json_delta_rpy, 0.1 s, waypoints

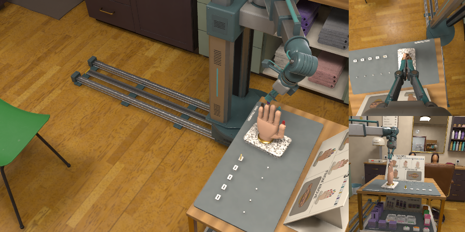R 312 -559 1037, -42 4 -91, 9 100 0, 1. Base. Camera 652 -1618 2165, -40 53 -75, 84 53 -7

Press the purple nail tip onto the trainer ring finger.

{"arm": {"position": {"x": 0.0, "y": 0.0, "z": -3.4}, "rotation": {"roll": -0.1, "pitch": 0.0, "yaw": 0.5}, "grip": 0.00}, "base": {"forward": 0.4, "left": 0.0, "turn_left": 0.0}}
